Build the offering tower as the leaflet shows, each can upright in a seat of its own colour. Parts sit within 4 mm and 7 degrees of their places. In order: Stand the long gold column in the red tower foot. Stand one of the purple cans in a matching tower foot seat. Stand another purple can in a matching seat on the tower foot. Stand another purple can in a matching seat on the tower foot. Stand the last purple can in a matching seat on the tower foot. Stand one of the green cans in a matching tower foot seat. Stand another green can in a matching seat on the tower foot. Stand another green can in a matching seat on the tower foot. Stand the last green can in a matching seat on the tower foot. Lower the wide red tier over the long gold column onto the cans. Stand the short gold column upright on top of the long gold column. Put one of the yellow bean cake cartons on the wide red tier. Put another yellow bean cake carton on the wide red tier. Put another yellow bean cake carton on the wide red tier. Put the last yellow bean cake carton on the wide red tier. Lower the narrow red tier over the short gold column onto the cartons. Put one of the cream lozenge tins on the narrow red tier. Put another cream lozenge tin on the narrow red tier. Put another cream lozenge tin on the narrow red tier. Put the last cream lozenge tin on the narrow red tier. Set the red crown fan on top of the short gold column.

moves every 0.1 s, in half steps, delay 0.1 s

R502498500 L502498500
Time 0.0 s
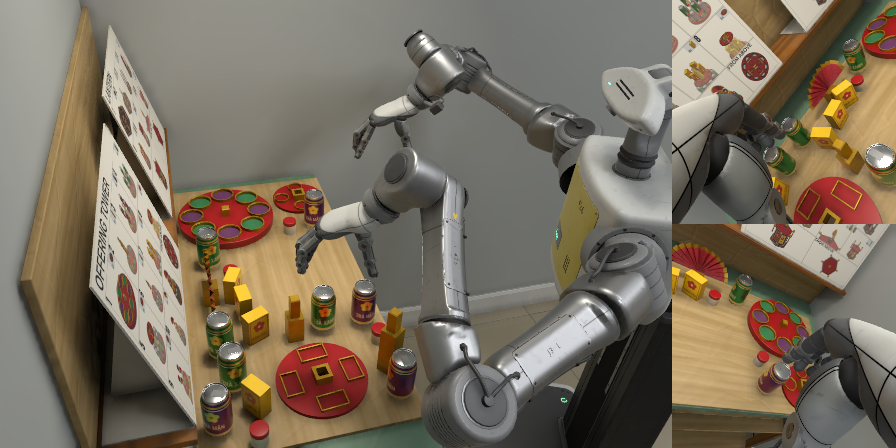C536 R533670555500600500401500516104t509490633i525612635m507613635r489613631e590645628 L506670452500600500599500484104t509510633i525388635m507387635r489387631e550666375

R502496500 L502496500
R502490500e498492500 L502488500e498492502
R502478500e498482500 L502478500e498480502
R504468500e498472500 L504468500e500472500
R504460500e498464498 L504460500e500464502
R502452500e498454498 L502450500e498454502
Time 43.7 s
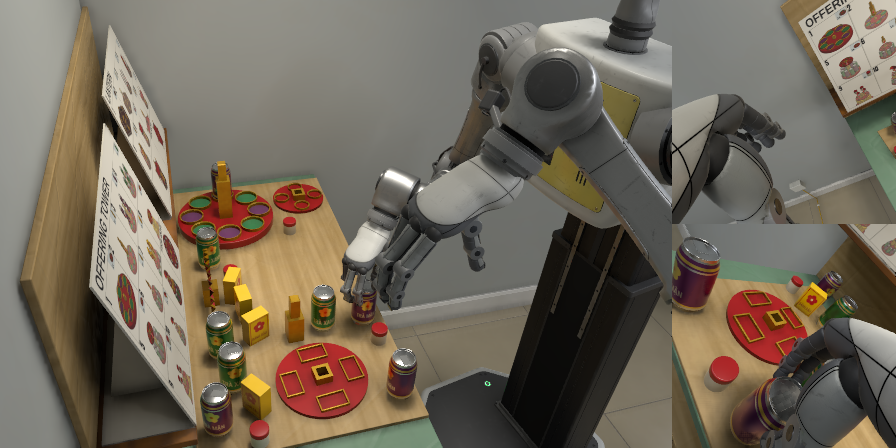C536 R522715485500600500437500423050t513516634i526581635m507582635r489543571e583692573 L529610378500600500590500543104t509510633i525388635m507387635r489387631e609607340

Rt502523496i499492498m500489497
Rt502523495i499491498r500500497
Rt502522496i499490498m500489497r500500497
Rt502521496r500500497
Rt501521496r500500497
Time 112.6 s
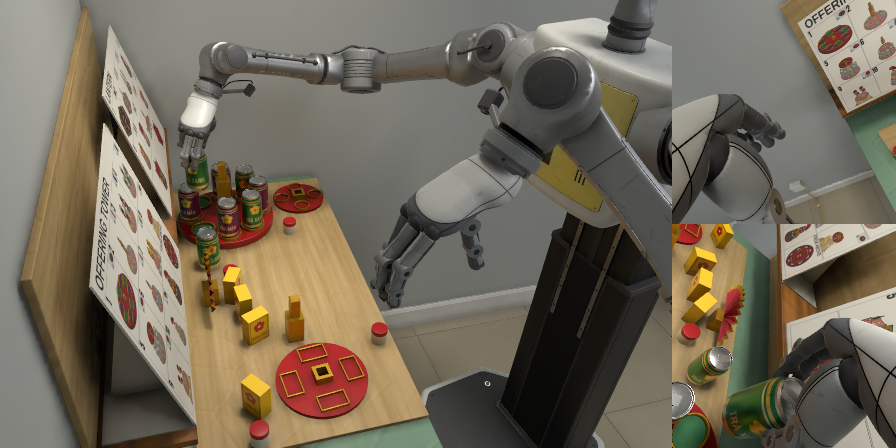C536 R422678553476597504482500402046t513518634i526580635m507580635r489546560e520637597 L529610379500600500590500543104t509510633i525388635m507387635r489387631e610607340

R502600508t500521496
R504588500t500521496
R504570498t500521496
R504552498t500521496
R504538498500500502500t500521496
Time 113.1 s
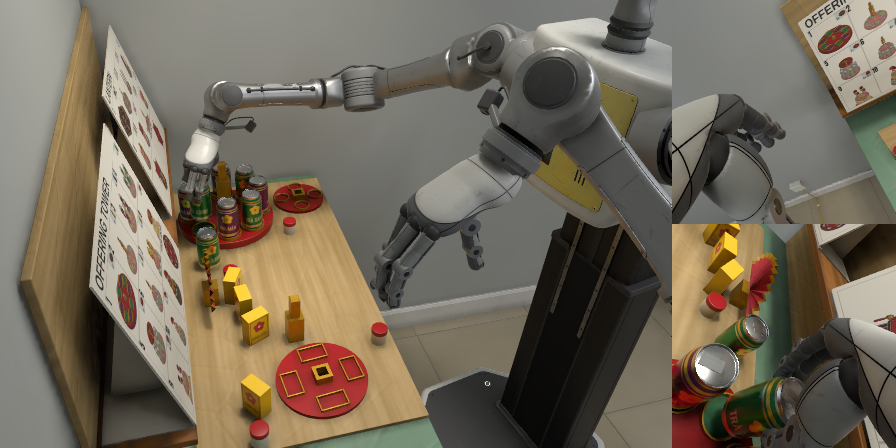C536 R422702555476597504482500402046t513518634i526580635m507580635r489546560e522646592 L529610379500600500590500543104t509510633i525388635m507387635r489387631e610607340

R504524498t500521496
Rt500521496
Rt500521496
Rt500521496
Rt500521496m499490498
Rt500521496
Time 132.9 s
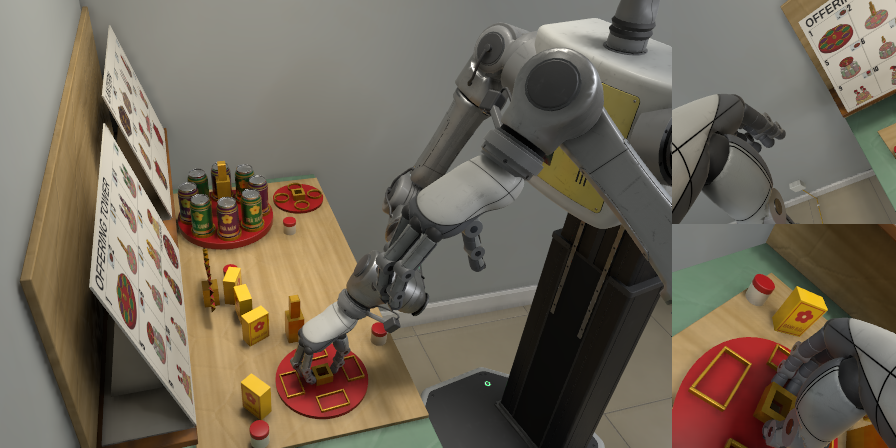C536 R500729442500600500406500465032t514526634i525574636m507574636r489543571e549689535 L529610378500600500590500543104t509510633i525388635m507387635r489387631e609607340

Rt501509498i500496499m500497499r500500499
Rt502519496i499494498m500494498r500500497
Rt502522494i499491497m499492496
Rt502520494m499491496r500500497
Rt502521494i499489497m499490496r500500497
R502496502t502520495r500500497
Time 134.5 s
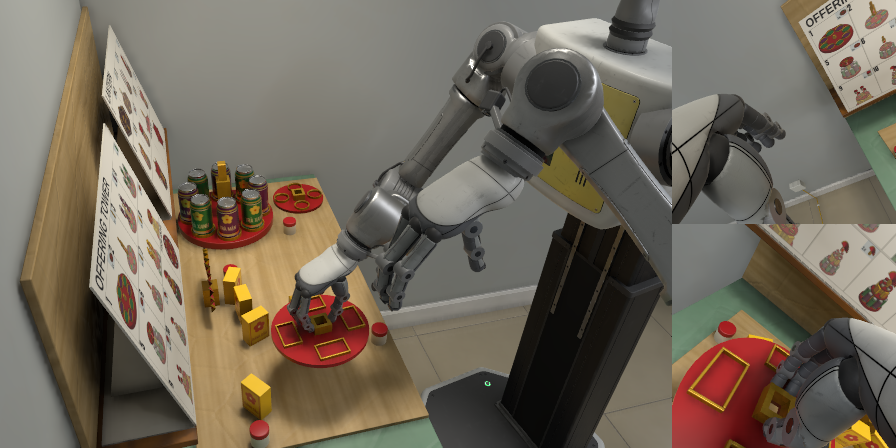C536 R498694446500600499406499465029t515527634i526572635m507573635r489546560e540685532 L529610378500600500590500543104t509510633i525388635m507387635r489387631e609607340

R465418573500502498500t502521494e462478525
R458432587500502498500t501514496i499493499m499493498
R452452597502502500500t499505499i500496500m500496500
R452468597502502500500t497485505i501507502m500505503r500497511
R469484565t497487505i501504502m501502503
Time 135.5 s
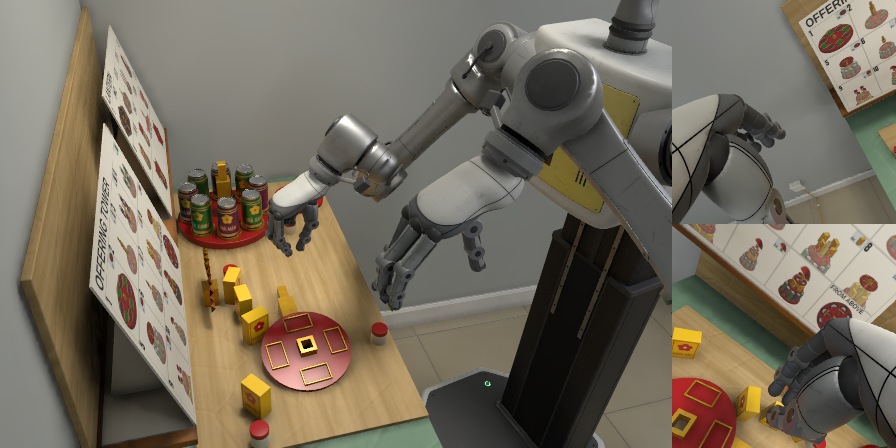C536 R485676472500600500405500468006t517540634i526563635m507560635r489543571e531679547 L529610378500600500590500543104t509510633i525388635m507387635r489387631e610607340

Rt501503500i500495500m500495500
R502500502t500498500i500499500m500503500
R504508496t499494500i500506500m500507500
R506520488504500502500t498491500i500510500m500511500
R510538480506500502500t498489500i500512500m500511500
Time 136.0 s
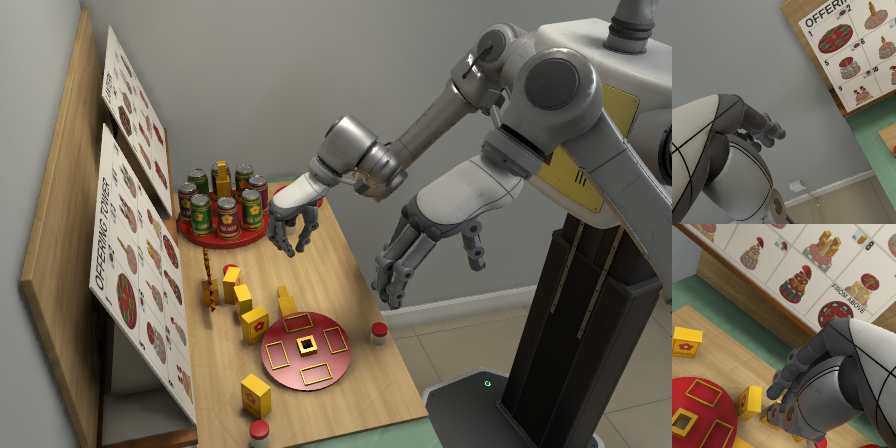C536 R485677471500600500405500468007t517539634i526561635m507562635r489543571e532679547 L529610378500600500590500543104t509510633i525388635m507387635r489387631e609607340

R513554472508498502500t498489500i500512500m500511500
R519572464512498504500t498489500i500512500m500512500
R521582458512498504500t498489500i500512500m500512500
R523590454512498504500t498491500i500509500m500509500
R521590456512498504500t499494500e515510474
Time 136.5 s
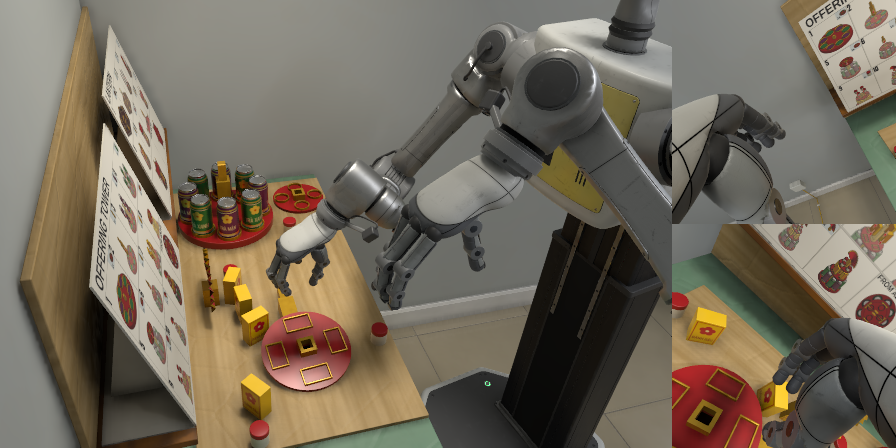C536 R489694462498600510406501467042t514522634i526580636m507580635r489543571e536682543 L529610378500600500590500543104t509510633i525388635m507387635r489387631e609607340

R519580462512500504500
R513566470508500504500
R510552480504498504500
R506538492502498502500
R504520500
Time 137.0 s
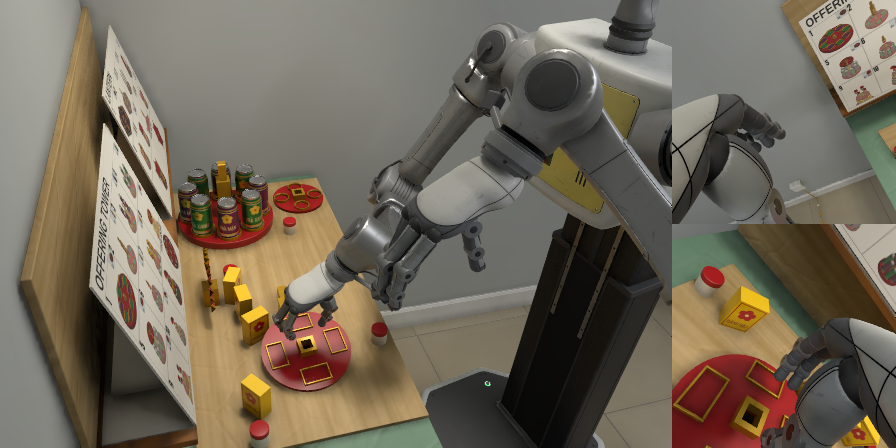C536 R492713454495598519406501466049t513518634i526583635m507583635r489543571e540685536 L529610378500600500590500543104t509510633i525388635m507387635r489387631e609607340

hold
hold
R500498502
hold
R500508504
R500520506
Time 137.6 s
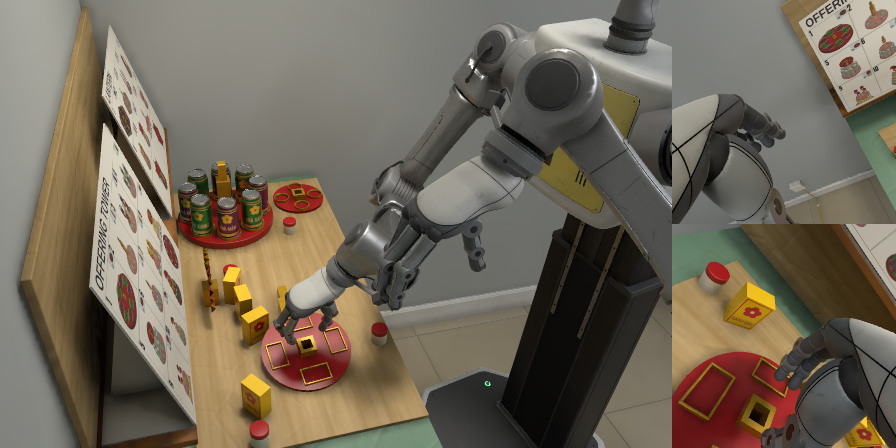C536 R492715454495598519406501465049t513518634i526583635m507583635r489543571e541685537 L529610378500600500590500543104t509510633i525388635m507387635r489387631e609607340

R500532508
R500538508t500503500i500499500m500499500
R500536508t501506500i500495500m500496500e502502508
R500530506t501506500m500495500
R498516504t501505500i500495500m500495500
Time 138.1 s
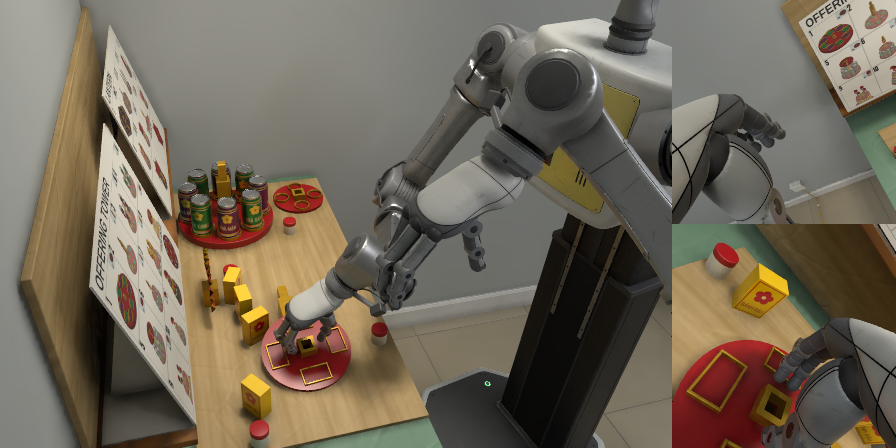C536 R492724455495598519406502465043t514522634i526581636m507581635r489543571e543686539 L529610378500600500590500543104t509510633i525388635m507387635r489387631e609607340

Rt501504500i500495500m500495500
Rt501504500i500495500m500495500
R502498502t500499500i500495500m500495500
Ri500495500m500495500
Ri500497500m500495500
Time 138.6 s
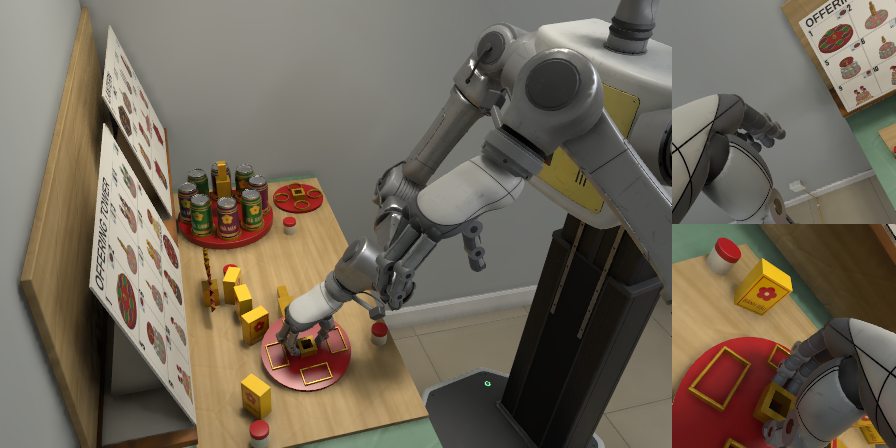C536 R492725455495598519406501465033t514525634i526574636m507574635r489543571e543687539 L529610378500600500590500543104t509510633i525388635m507387635r489387631e609607340

Rt501509498m500499499
Rt502518496i499496498m500497498r500500497
Rt502524494i499492497m500494497
Rt502520495i499490497m500492497r500500497
R500498502500502500500t501519495m499490496r500500497
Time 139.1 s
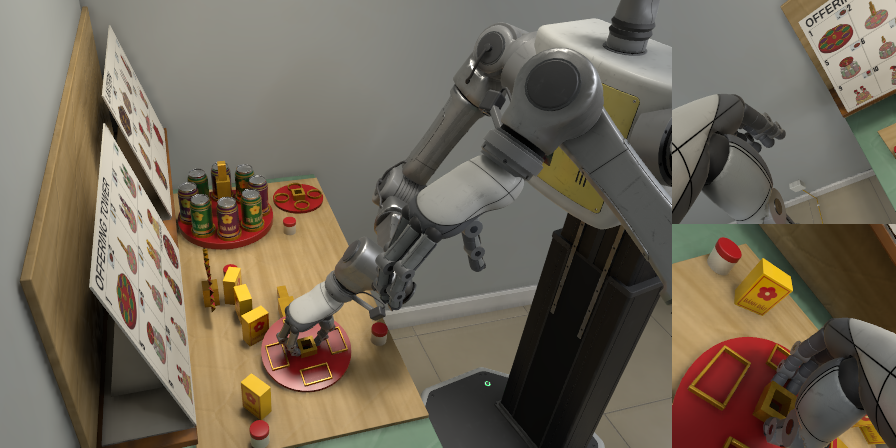C536 R492725455495598519406502465029t515528634i526573635m507573635r489543568e543687539 L529610378500600500590500543104t509510633i525388635m507387635r489387631e609607340

Rt501518495i498489497r500500497
Rt501519495m499491497r500500497
R500488502t501519495r500501497
R500474504t501519495r500501497
R500458506t501519495r500501497
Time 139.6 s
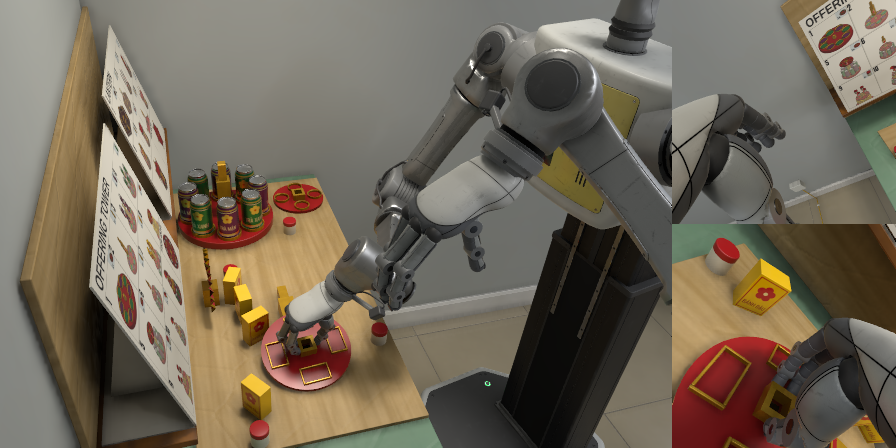C536 R492724455495598519406502466029t515528634i525573635m506573635r489544564e543687539 L529610378500600500590500543104t509510633i525388635m507387635r489387631e609607340

R498446508t501519495
R494438512t501519495r500501498
R492434520498500500500t501519495e476486506
R485426536t501519495r500502499e472482519
R475420554498502498500t501519495e471480529
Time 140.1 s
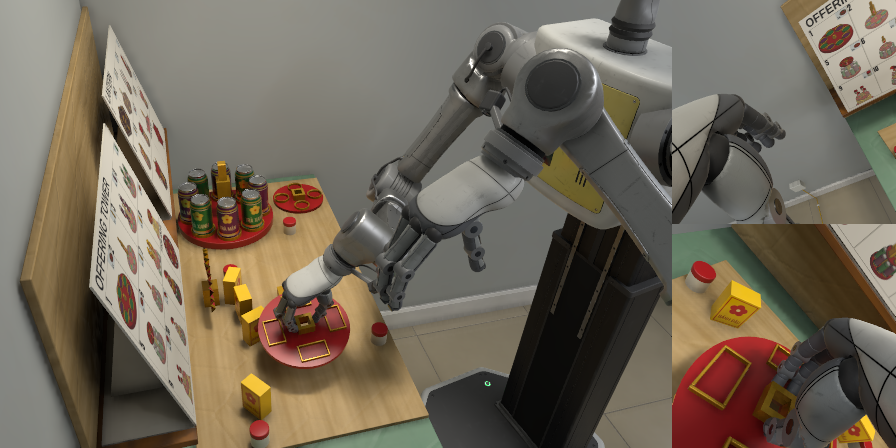C536 R490709458495598517406501466029t515528634i525573635m506573635r489545561e540685540 L529610378500600500590500543104t509510633i525388635m507387635r489387631e609607340

R465422573498502498500t501519495
R460432585498502500500t501519495
R456444591496502500500t501519495
R454454597496504498500t500519495
R454464601496504498500t500519495e489476576
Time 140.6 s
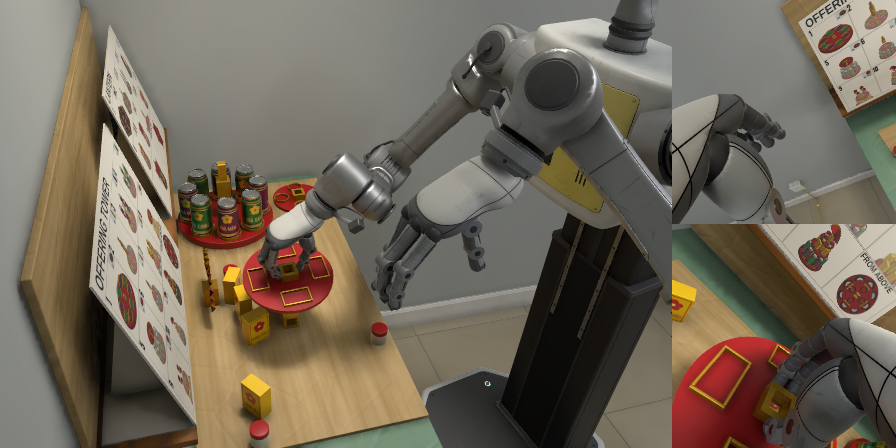C536 R480692478496599514405501468029t515528634i525573635m506573635r489547560e534680552 L529610378500600500590500543104t509510633i525388635m507387635r489387631e610607340

R452470601496502500500t500519495
R450474601496502500500t500519495
R450476603496504500500t500519495
R452478603t500519495
R452478603496502500500t500519495
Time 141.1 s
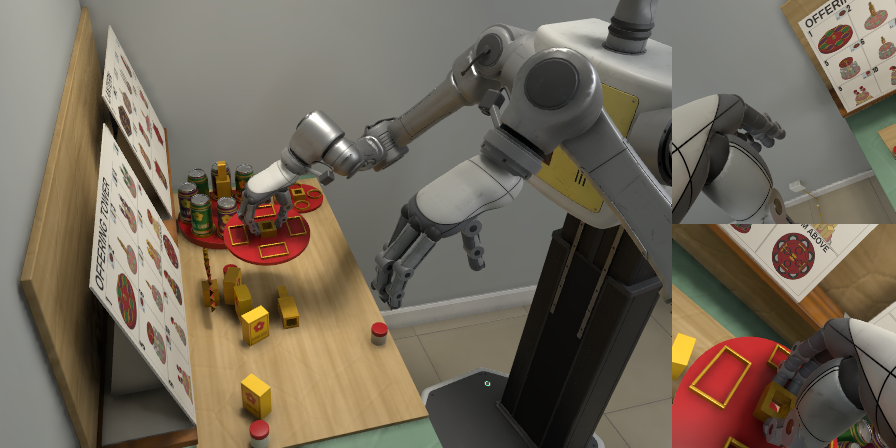C536 R467686505497599510405500470029t515528634i525573635m506573635r489547560e535674573 L529610378500600500590500543104t509510633i525388635m507387635r489387631e610607340

R452476601496502500500t500519495
R452478603496504500500t500519495
R452478603496504500500t500519495
R452476601496504500500t500519495
R452476601496502500500t499519495
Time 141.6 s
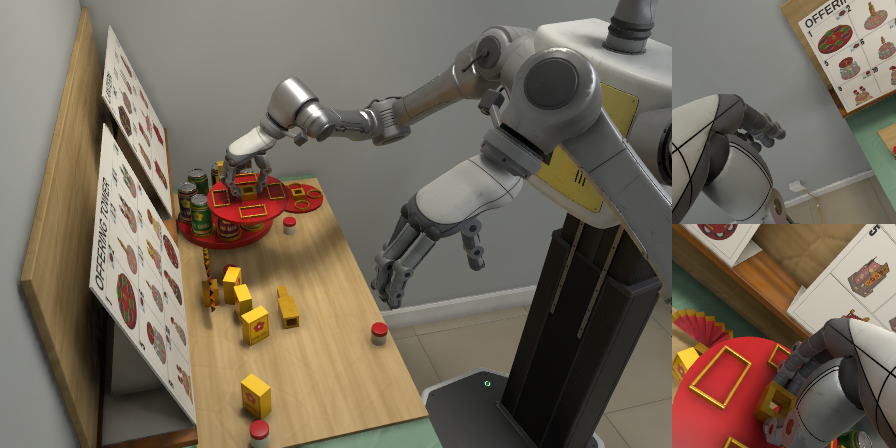C536 R454680531498600506404500472029t515528634i525573635m506573635r489547560e538666590 L529610379500600500590500543104t509510633i525388635m507387635r489387631e610607340

R452478601496502500500t499519495
R452482601496504500500t499519495
R454484601496504500500t499519495
R454488599496504500500t499519495
R456494593496502500500t499519495
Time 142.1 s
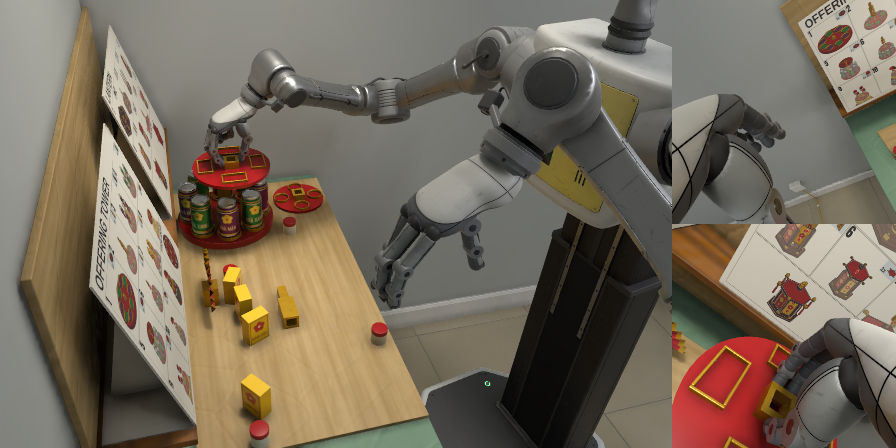C536 R441676558500600502403500474029t515528634i525573635m506573635r489547560e539658601 L529610379500600500590500543104t509510633i525388635m507387635r489387631e610607340

R465504577498502500500t499519495
R475512558t499519495
R485520534500502502500t499519495
R494524516t499519495
R502518504t499519495
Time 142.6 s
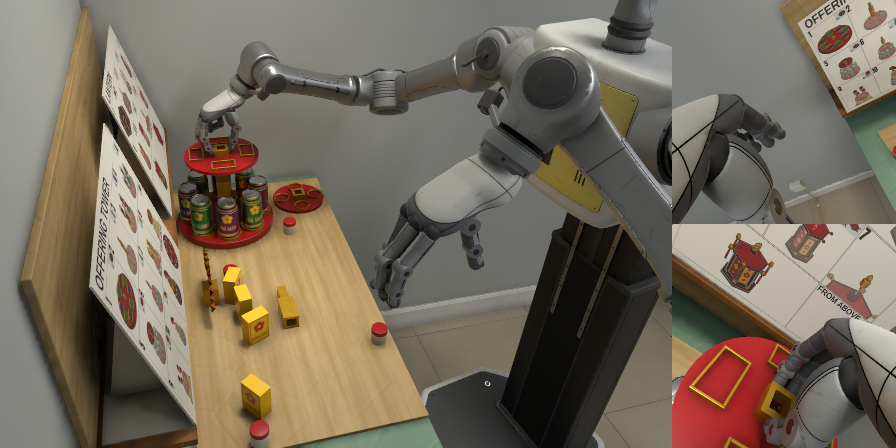C536 R433680574500600500403500476029t515528634i525573635m506573635r489547560e539653604 L529610379500600500590500543104t509510633i525388635m507387635r489387631e609607340

Rt499519495
Rt498519495
R502496498500500500500t498519495
Rt498519495
Rt498519495
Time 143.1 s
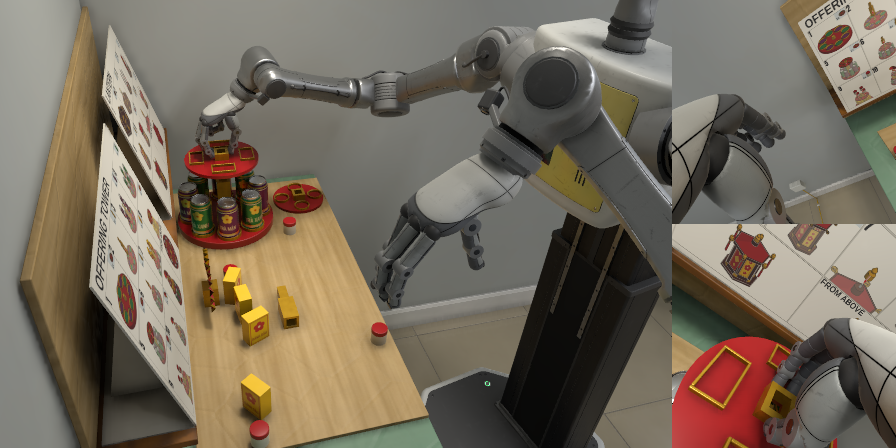C536 R433682574500600500403500476029t515528634i525573635m506573635r489547560e540654604 L529610379500600500590500543104t509510633i525388635m507387635r489387631e609607340

R502498496500498500500t498519495
R502498494t498519495
R502502494500498500500t498519495
R502504496t498519495i499490498
R502508498t498519495
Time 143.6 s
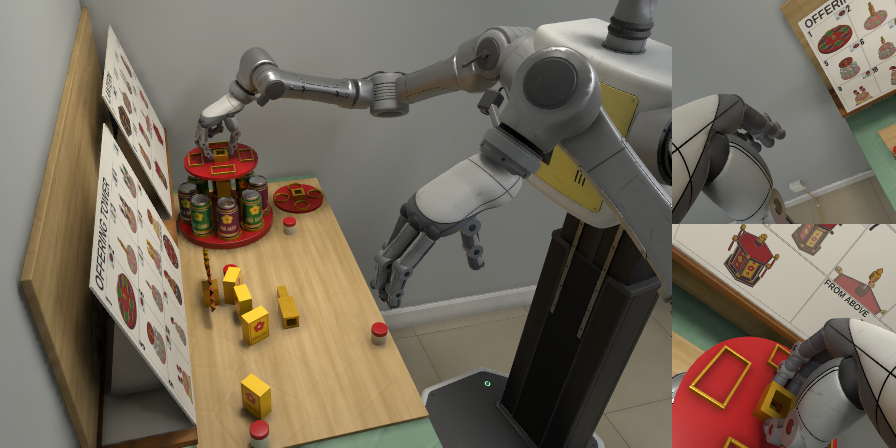C536 R433683573500600500403500475029t515528634i525573635m506573635r489547560e539654603 L529610379500600500590500543104t509510633i525388635m507387635r489387631e609607340

R504508500t498519495
R504508500t498519495i499490497
R504506498t497519495
R502506498t497519495
R502508498t497519495
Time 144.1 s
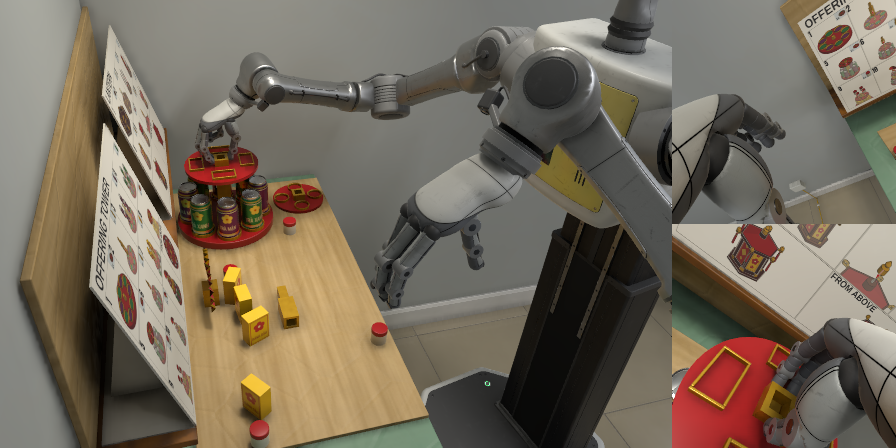C536 R433686573500600500403500474029t515527634i526572635m506573635r489547560e540656603 L529610379500600500590500543104t509510633i525388635m507387635r489387631e609607340

R504508500t497519495
R504508500t497519495
R504508500t497519495
R504508498t497519495
R502508500t497519495
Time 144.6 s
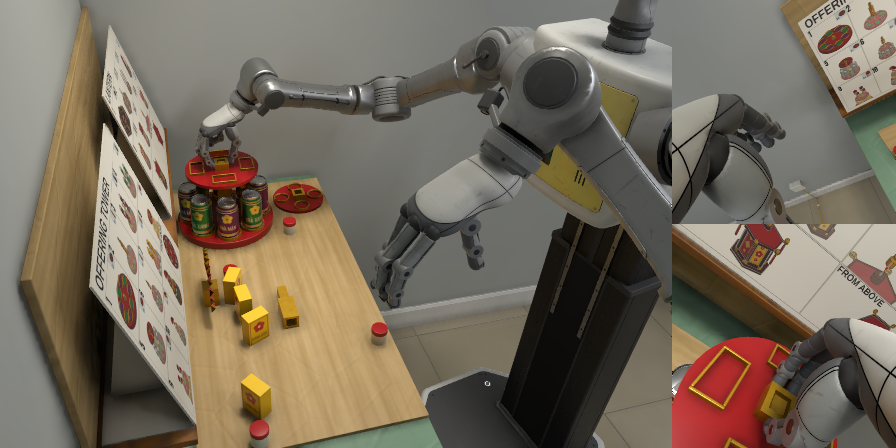C536 R433689573500600500403500474029t515527634i526572635m506572635r489547560e540657602 L529610379500600500590500543104t509510633i525388635m507387635r489387631e609607340

R502508500t497519495
R502508498t497519495
R504506498t497519495
R504506500t497519495
R504508500t497519495
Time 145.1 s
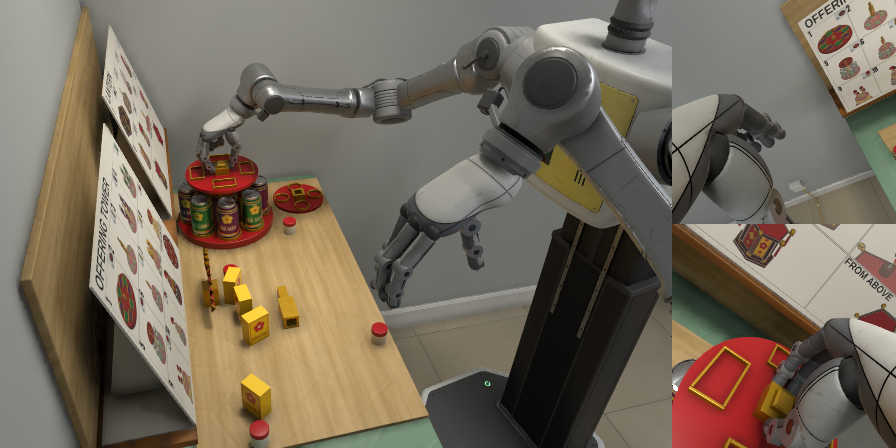C536 R433692573500600500403500475029t515527634i526572635m506572635r489547560e541658601 L529610379500600500590500543104t509510633i525388635m507387635r489387631e609607340

R504508500t497519495
R502508498t497519495
R502506498t497519495
R502502498t497516496i499492498m500493498
R504500500t499507498i500497499m500497499
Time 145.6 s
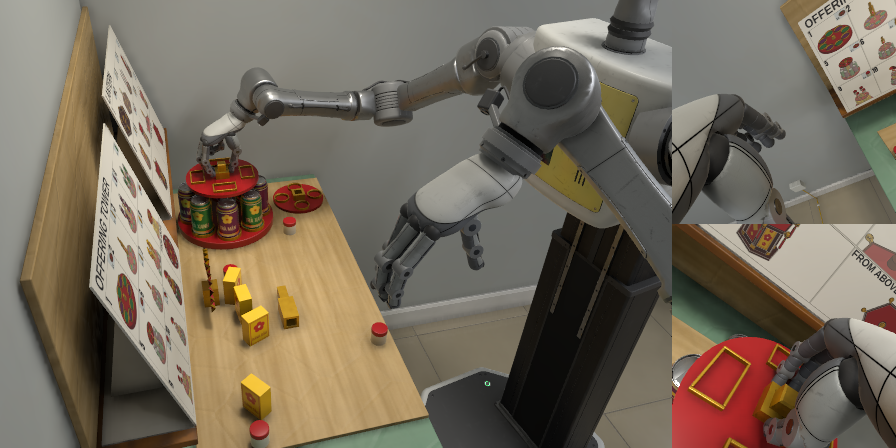C536 R433695573500600500403500475029t515527634i526572635m506572635r489547560e541659601 L529610379500600500590500543104t509510633i525388635m507387635r489387631e609607340

Rt500499500i500501500m500501500
R504498500
Ri500501500m500501500
Rt500499500i500501500m500501500
Rt500498500i500502500m500502500
Rt499494500i500506500m500506500r500499502
Ri500507500m500507500r500499505
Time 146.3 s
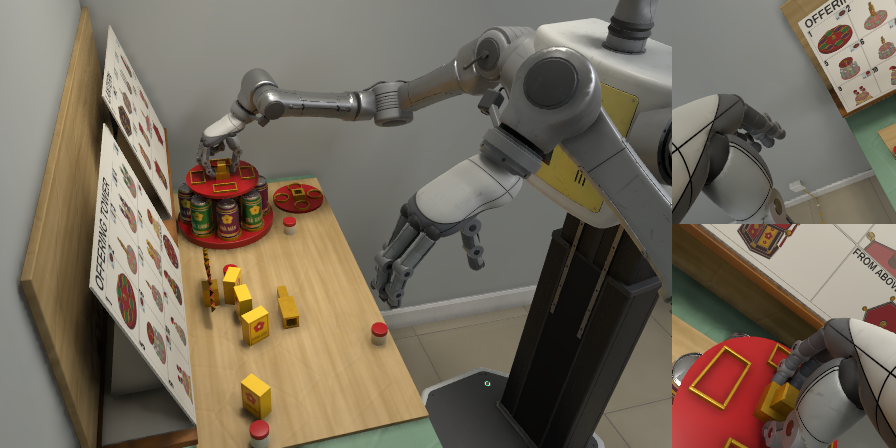C536 R433695573500600500403500475035t514524634i526575635m507576635r489547560e541659601 L529610379500600500590500543104t509510633i525388635m507387635r489387631e609607340

Rr500499506
Rr500499506
Rr500499505
Rr500498504
R502496498r500499503
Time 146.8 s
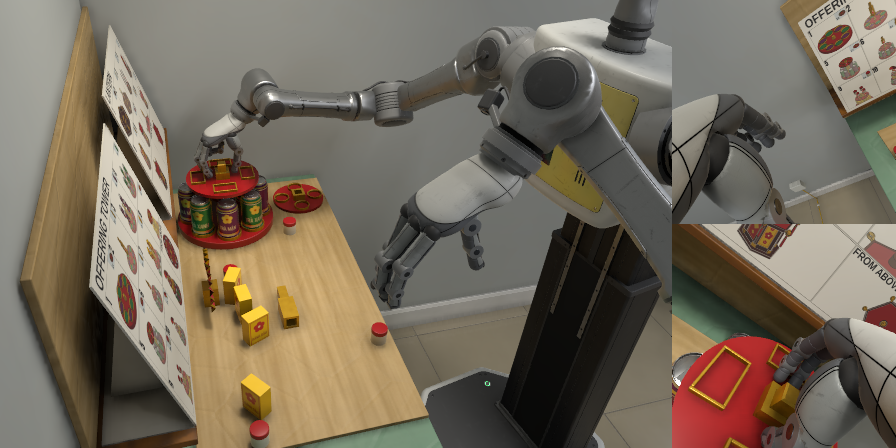C536 R433695573500600500403500475046t513519634i526582635m507582635r489545569e541659601 L529610379500600500590500543104t509510633i525388635m507387635r489387631e609607340

R504496496
hold
hold
hold
R504484498
R504468496
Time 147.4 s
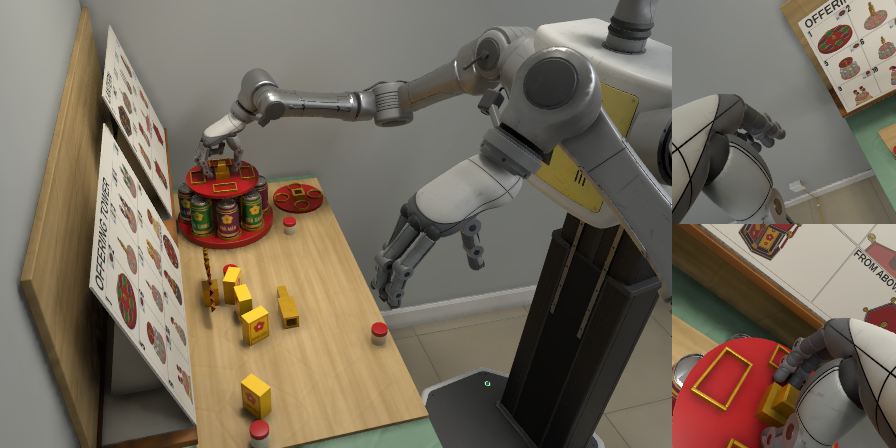C536 R433695573500600500403500475047t513519634i526582635m507582635r489544571e541659601 L529610379500600500590500543104t509510633i525388635m507387635r489387631e609607340

R508452490498500500500
R516446478494500500500
R527454459490500498500
R539470439486498496500
R548492421484498494500
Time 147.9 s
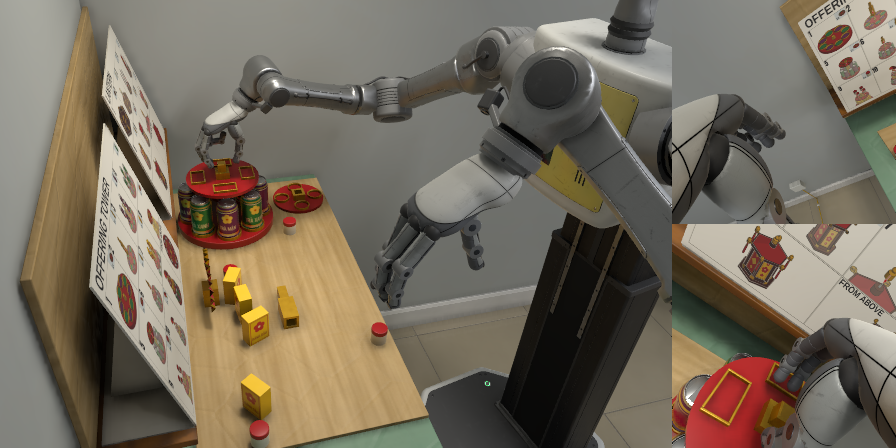C536 R436685568500600496403499475047t513519634i526582635m507582635r489544571e541657602 L529610379500600500590500543104t509510633i525388635m507387635r489387631e609607340

R552510411482500494500
R554526409480500494500
R552534411480498494500
R552540411480498494500
R552544413480498494500
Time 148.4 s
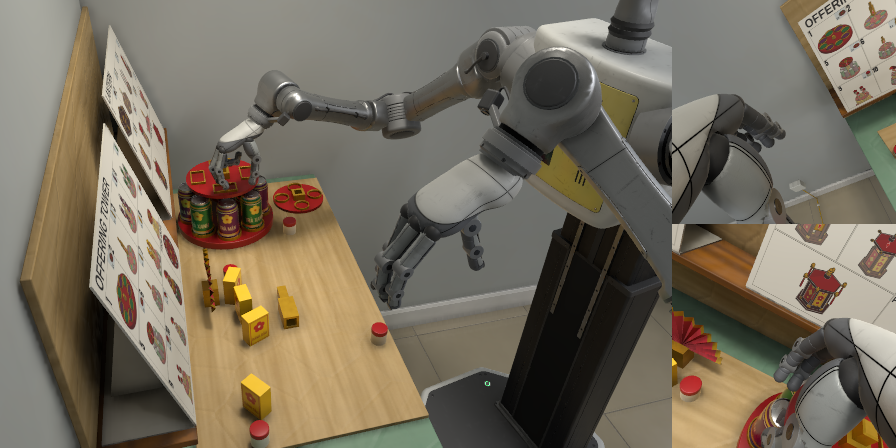C536 R449689545505598480403499474047t513519634i526582635m507582635r489544571e547667597 L529610379500600500590500543104t509510633i525388635m507387635r489387631e609607340

R552546415480500494500
R552546415480500494500
R552544415480498494500
R550546415482498494500
R550548415482500494500
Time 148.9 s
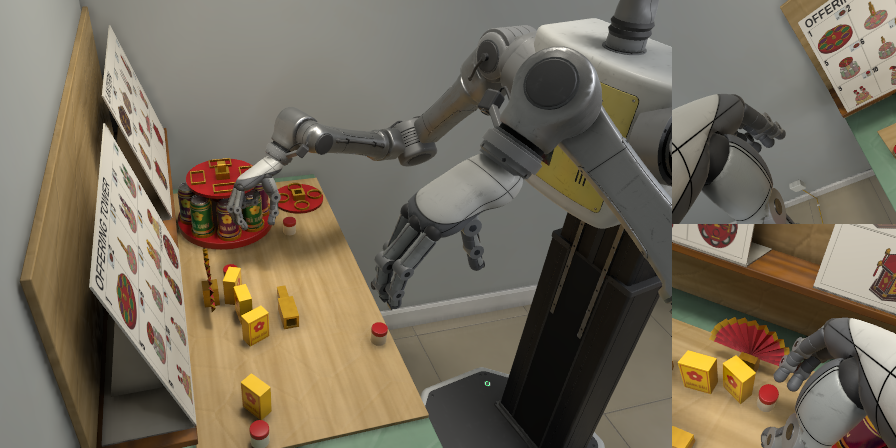C536 R462700522509593464404499473047t513519634i526582635m507582635r489544571e557680586 L529610378500600500590500543104t509510633i525388635m507387635r489387631e609607340

R550546415482500496500
R550548419482500496500
R547546425482500496500
R539542437484500496500
R529536453488500498500
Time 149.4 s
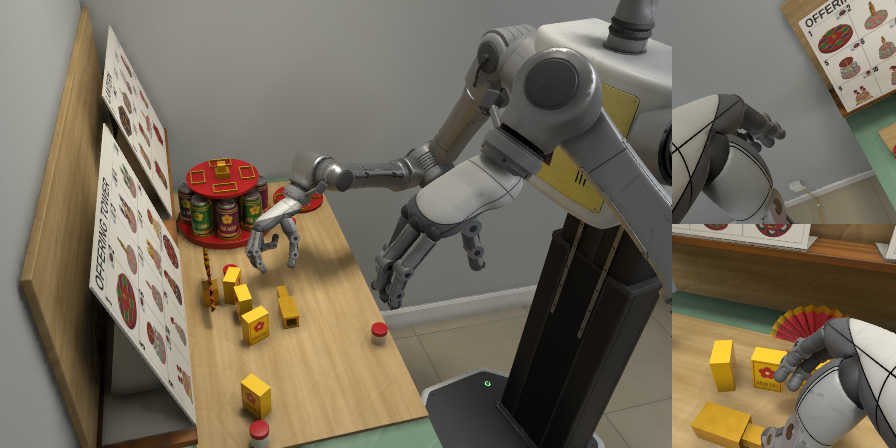C536 R474713499513585449404499473047t513519634i526582635m507582635r489544571e568690573 L529610378500600500590500543104t509510633i525388635m507387635r489387631e609607340

R517530474
R510524488498500500500
R504514498
hold
hold
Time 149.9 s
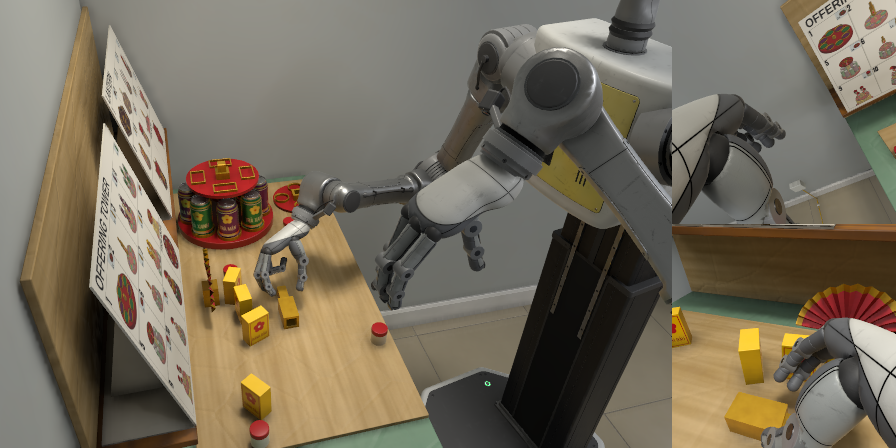C536 R479720492514582445404499473047t513519634i526582635m507582635r489544571e573693568 L529610378500600500590500543104t509510633i525388635m507387635r489387631e609607340

hold
hold
hold
R500500502
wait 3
R502510498500498498500
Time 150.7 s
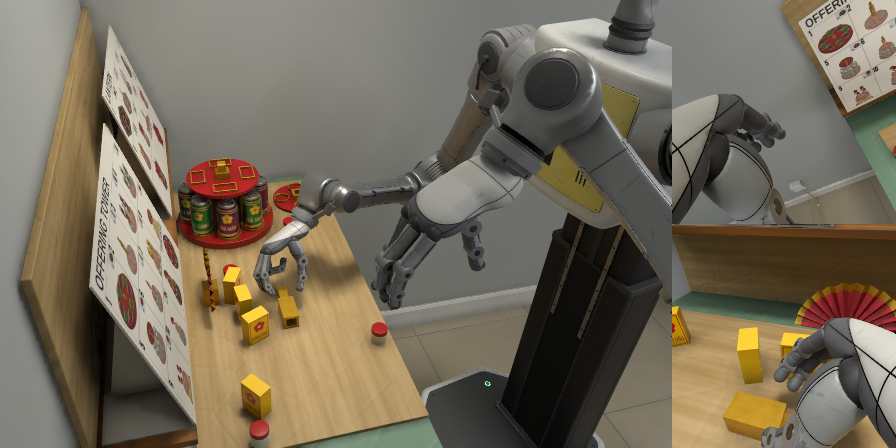C536 R478721492514582445404499473047t513519634i526582635m507582635r489544571e573693568 L529610378500600500590500543104t509510633i525388635m507387635r489387631e609607340

R502522494
R504532492
R506536490498500500500t500502500i500498500m500499500
R506534490t501505500i500495500m500496500
R504524492
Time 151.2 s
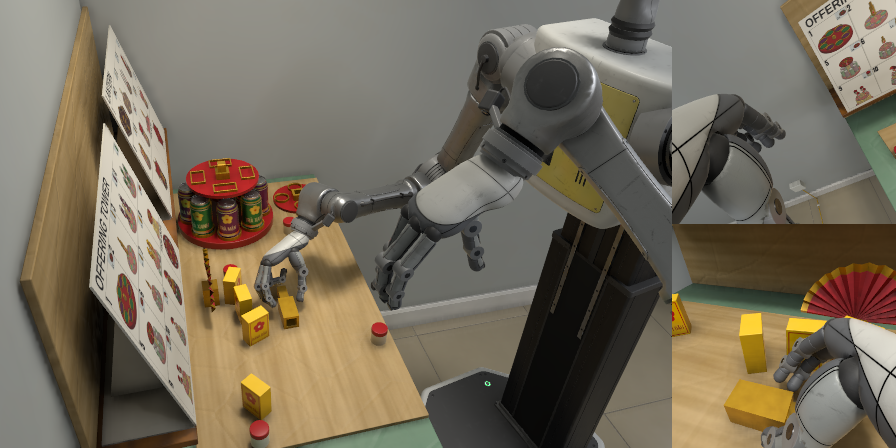C536 R479728490516582444404500472045t514520634i526581635m507581635r489544571e573693567 L529610378500600500590500543104t509510633i525388635m507387635r489387631e609607340

R502512496t501505500i500495500m500496500
Rt501504500i500495500m500496500
Rt501504500i500495500m500496500
Rt501504500i500495500m500496500
Rt500499500i499500500m500496500
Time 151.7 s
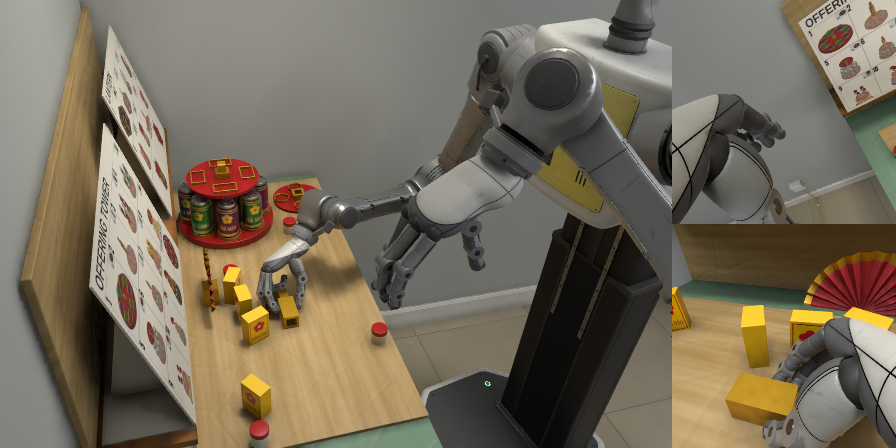C536 R479730489516582444404499472032t514526634i526574636m506575635r489544571e574694566 L529610378500600500590500543104t509510633i525388635m507387635r489387631e609607340

Rm500495500
Rt501508498i499495499m500498499
Rt502517496i499491498m500496498r500500497
R502498502t502523494i499489497m500494497
R500486504502500500500t502521495m500492497r500500497
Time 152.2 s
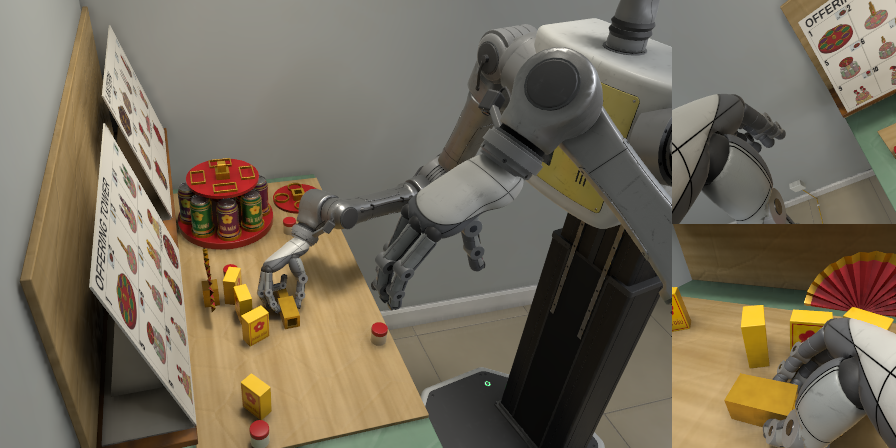C536 R479730489516582444404499472030t515527634i525572635m507573635r489544570e574694566 L529610378500600500590500543104t509510633i525388635m507387635r489387631e609607340

R498472508504500500500t502520495i499489497r500500497e494500496
R490456518510500504500t502520495r500500497e484496502
R483446532518500506500t502520495r500500497
R473440549526500507500t502520495r500501497
R467438559532500507500t502520495r500501497
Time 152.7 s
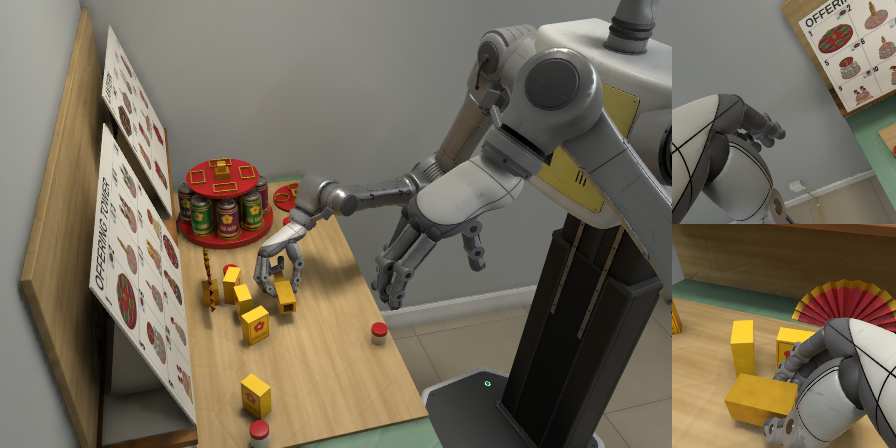C536 R476721494513587453404500473029t515528634i526572635m507573635r489544565e571693567 L529610378500600500590500543104t509510633i525388635m507387635r489387631e609607340

R463438565536500509500t502520495r500501497
R461440567538500509500t502520495r500501497
R461442567538500509500t502520495
R463444567540500509500t502520494r500501499
R463446565540500511500t502520494
